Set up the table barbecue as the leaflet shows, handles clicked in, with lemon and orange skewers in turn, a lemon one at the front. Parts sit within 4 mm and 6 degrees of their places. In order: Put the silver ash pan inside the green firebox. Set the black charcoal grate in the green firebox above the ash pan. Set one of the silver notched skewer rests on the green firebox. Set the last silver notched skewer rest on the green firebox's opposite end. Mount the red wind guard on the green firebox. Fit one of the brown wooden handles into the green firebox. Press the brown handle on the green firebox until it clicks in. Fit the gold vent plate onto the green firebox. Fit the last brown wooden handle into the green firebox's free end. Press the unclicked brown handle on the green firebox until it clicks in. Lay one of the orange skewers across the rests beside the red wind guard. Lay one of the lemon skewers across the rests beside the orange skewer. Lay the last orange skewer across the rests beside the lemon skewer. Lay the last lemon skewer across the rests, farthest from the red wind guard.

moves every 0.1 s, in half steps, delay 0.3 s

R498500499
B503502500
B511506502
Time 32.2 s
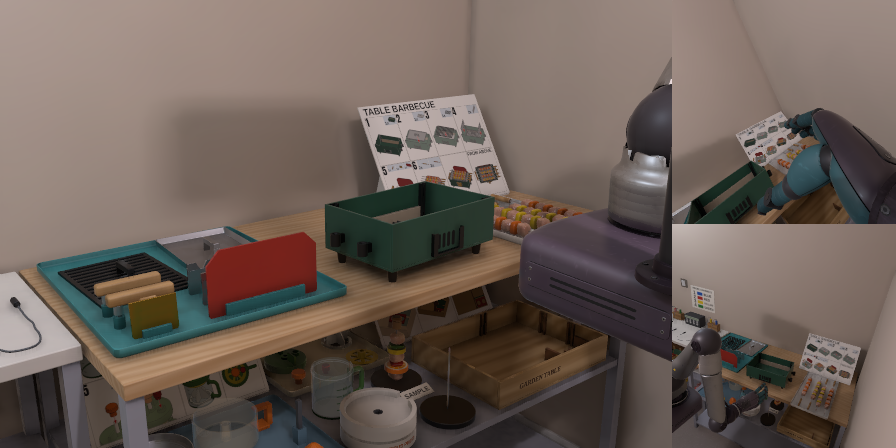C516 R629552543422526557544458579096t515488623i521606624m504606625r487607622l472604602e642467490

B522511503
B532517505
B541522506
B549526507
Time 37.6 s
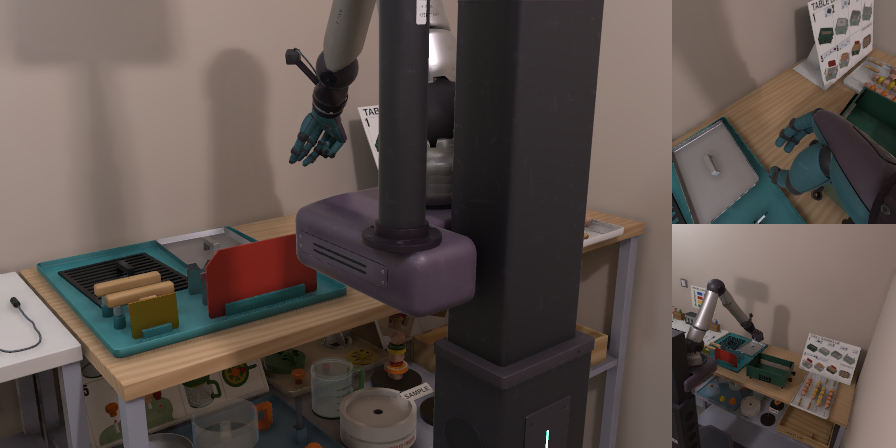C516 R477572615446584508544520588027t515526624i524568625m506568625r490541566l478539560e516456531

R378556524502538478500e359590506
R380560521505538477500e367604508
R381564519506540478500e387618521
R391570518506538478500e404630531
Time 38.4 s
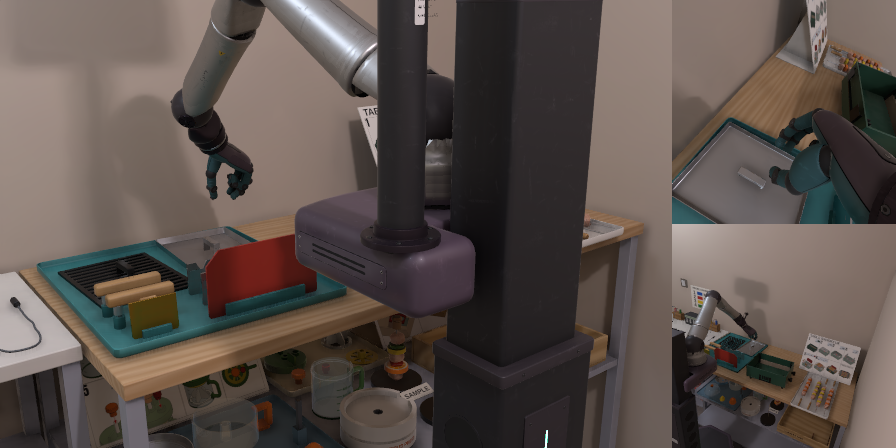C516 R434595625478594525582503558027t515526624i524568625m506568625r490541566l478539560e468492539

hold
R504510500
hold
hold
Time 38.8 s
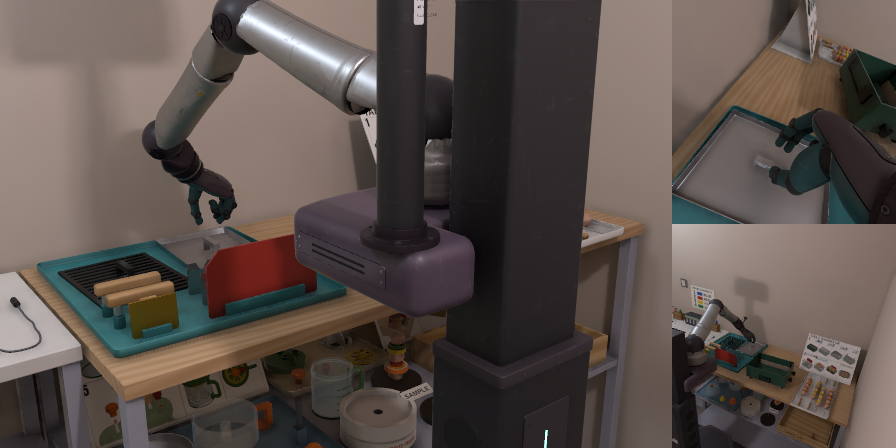C516 R430605626483595527585500553027t515526624i524568625m506568625r490541566l478539560e464503542

hold
hold
hold
R504496500
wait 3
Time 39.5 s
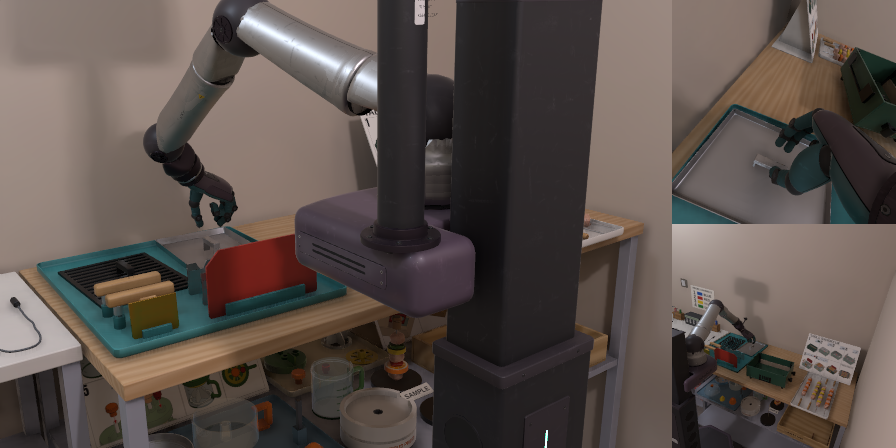C516 R430606626483595528585500553027t515526624i524568625m506568625r490541566l478539560e464504543

R503510502
R502524504
R501544505
R500554504
R502554501
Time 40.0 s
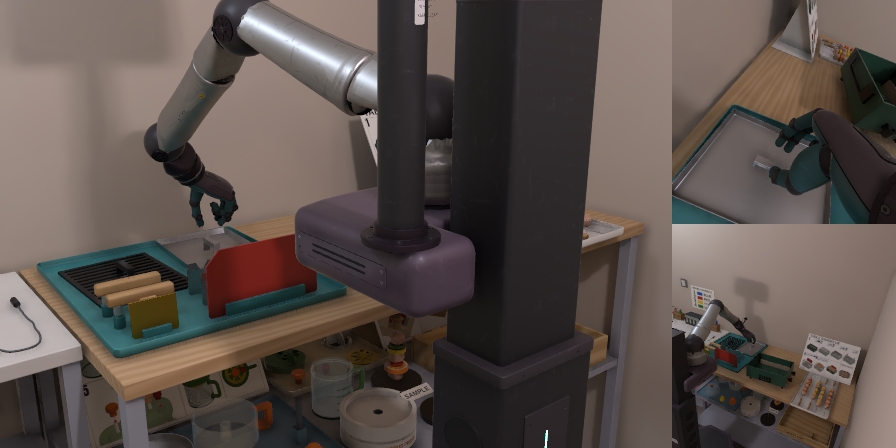C516 R430606626483595528585500553027t515526624i524568625m506568625r490541566l478539560e464504543

R503542499
R503524499
R503510499
hold
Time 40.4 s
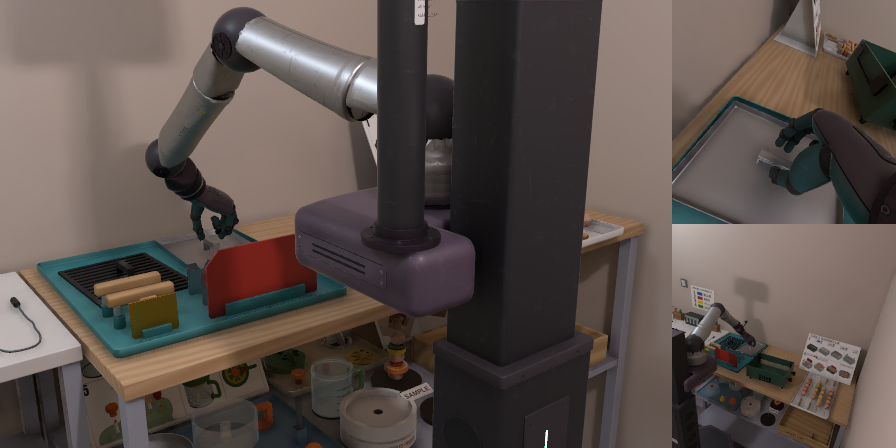C516 R430615627483595527585500553027t515526624i524568625m506568625r490541566l478539560e463511545

Rt500506500i500495500m500495500
hold
Ri500494500m500495500
Rt500505500i500494500m500495500
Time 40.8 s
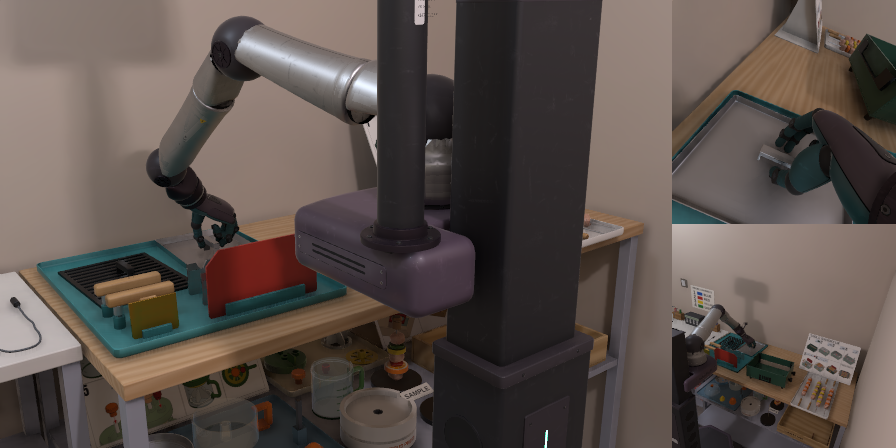C516 R430618627483595528585500553027t515526624i524568625m506568625r490541566l478539560e462513546

Rt500504500i500494500m500495500
Rt500505500i500494500m500495500
Rt500502499i500498499m500499499
Rt500508497i499496498m500497498r500500499l501500499
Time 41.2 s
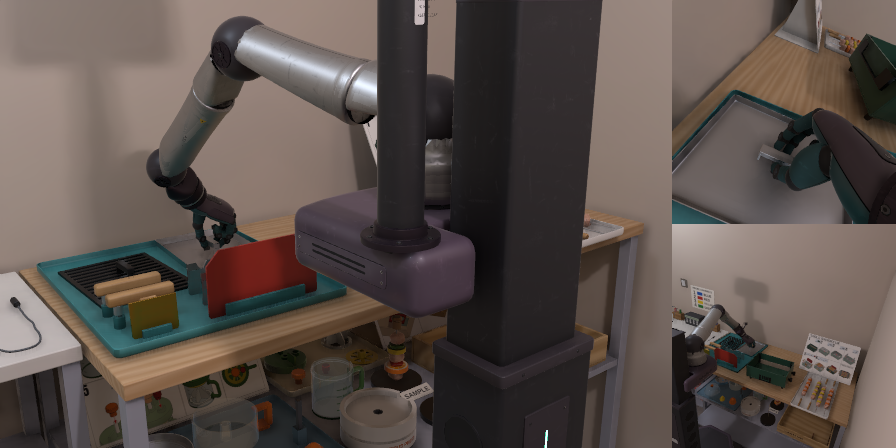C516 R430618627483595528585500553013t515533625i524560626m506561625r490541566l478539560e462513546

Rt501514495i498494497m500495497r500500497l501500497
Rt501516494i498491497m499493497
Rr500500497l501500497
Rt502515495r500500497l501500497
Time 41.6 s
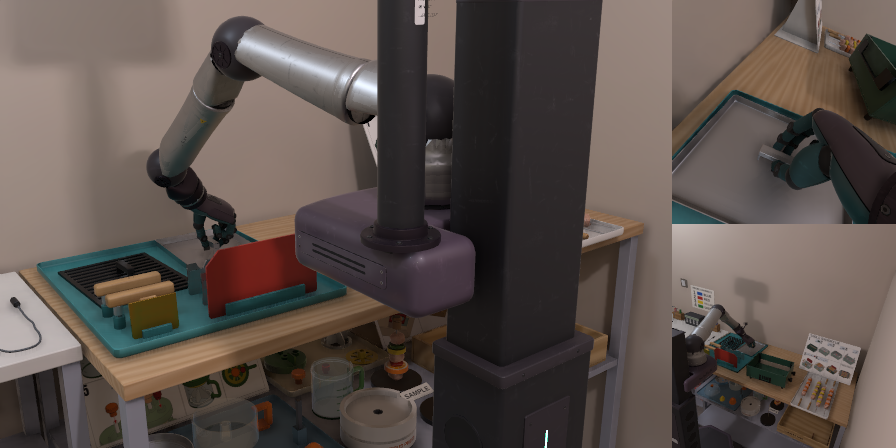C516 R430618627483595528585500553010t515534624i524559626m506559625r490541565l479539559e462513546

Rm500493497
Rr500500497l500500498
Rl500500498
Rr500501497l500500498
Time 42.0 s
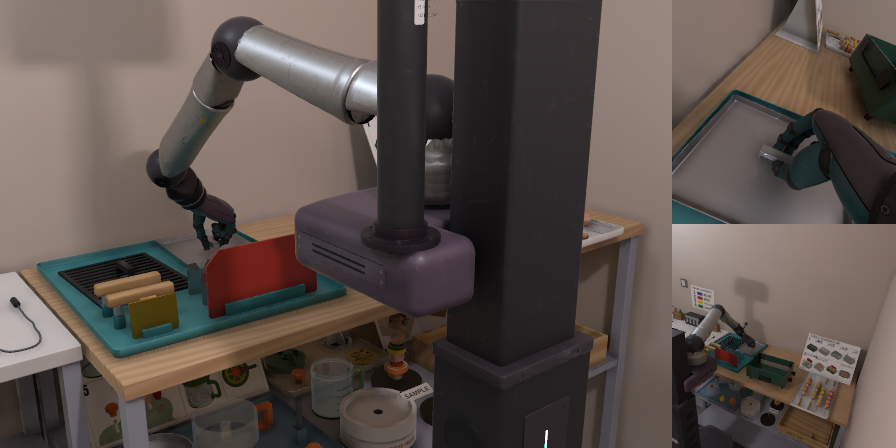C516 R430618627483595528585500553009t515535624i524559626m506559625r490540561l480539555e462513546

R503496499
R503484499
R503466499r499501498l500501499
R503432499e506456490
R504402500e514434485
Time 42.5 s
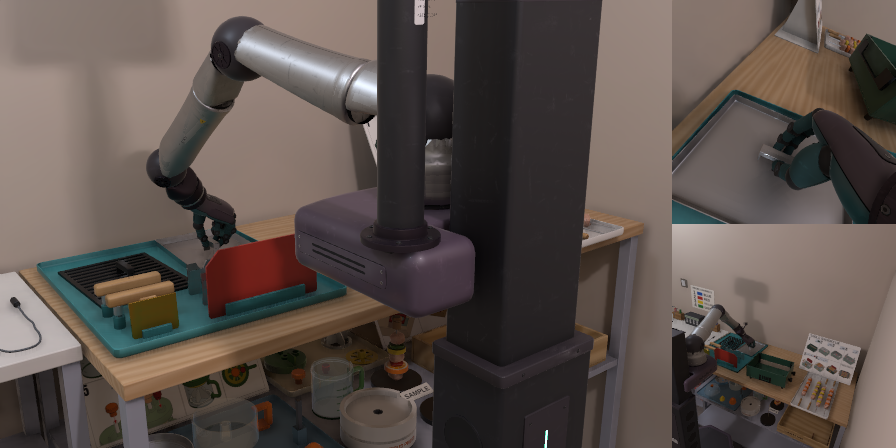C516 R430618627483595528585500553009t515535624i524559626m506559625r491541558l479539553e462513546

R509378501500496500500t502515495r500501499l500501499e523416481
R520372502500490500500
R541384509500478500500
R564408513500468500500
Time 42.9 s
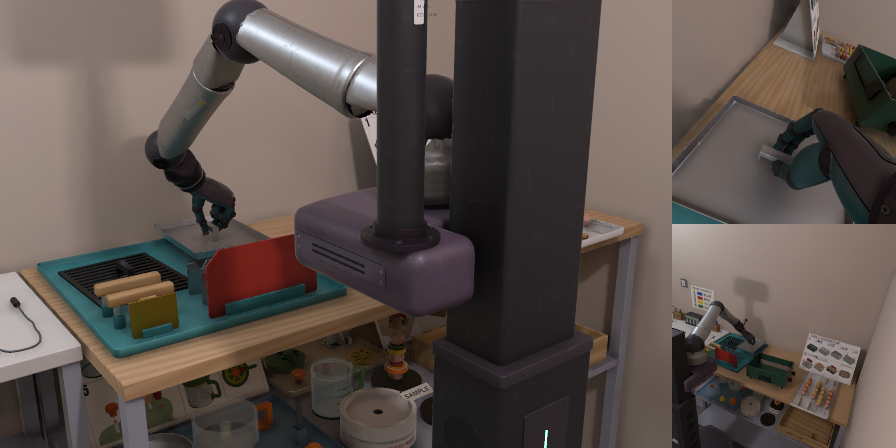C516 R430607627483595528585500553009t515535624i524559626m506559625r490542556l479540552e463506544

R580438518500460500500
R585460518503456499500
R587476515503454499500e552442494
R587482511503454499500e551450493
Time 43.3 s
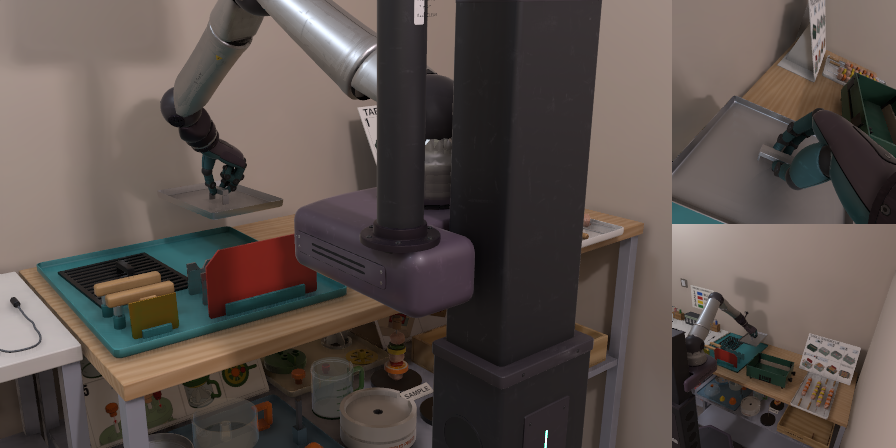C516 R439587629478595524574500567009t515535624i524558626m506559625r490543556l478541551e475485541

R591484508501454498500e549456497
R592484507500454500500
R592486502502454501500
R594488499502454501500
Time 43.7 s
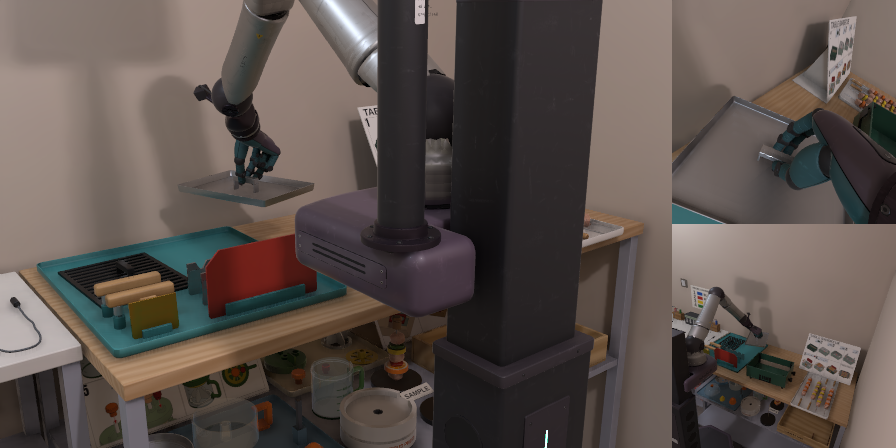C516 R454584631473594519552498585009t515535624i524558626m506559625r490543556l478541551e484475540

R595490494503454499500e490498485
R596490492503454499500e484506492
R598490489503454499500
R600490490502454501500
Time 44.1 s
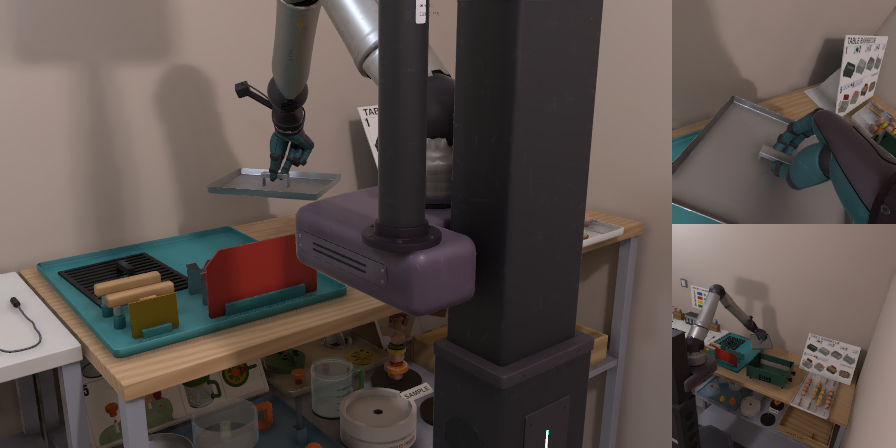C516 R470582631469594511526497596009t515535624i524558626m506559625r490543556l478541551e488471538

R603490488502454501500
R602492487503454502500
R602492482503454502500
R603494480503454502500
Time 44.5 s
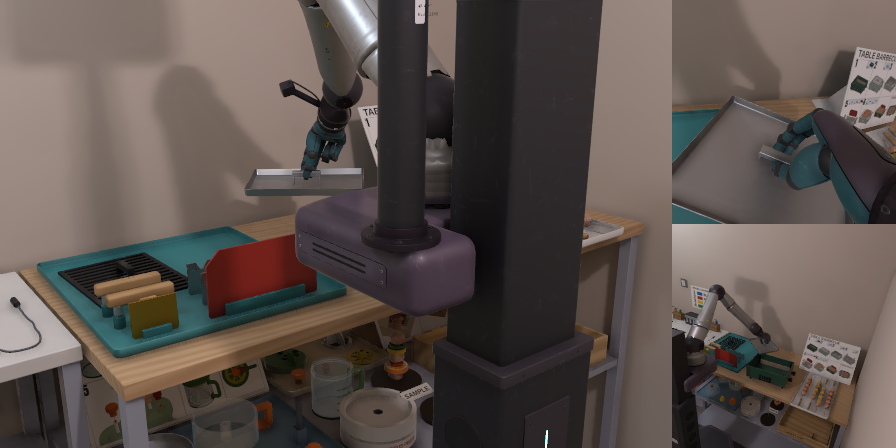C516 R487581629467594503498496600009t515535624i524558626m506559625r490543556l478541551e491472541

R606494475503454502500
R608496472503456502500e562522549
R610496469503456502500
R610498469503454502500
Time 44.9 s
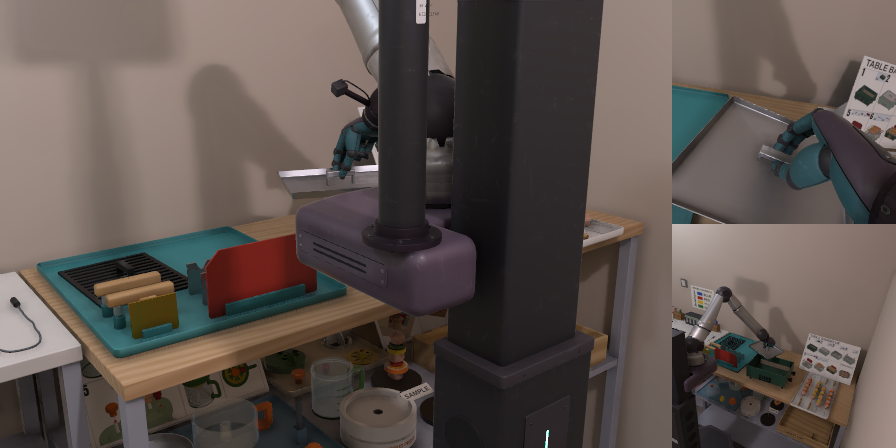C516 R504581626467594496471494595009t515535624i524558626m506559625r490543556l478541551e501473549

R609498470507456504500
R609504475509460508500
R592516488517472515500
R568528499524486519500
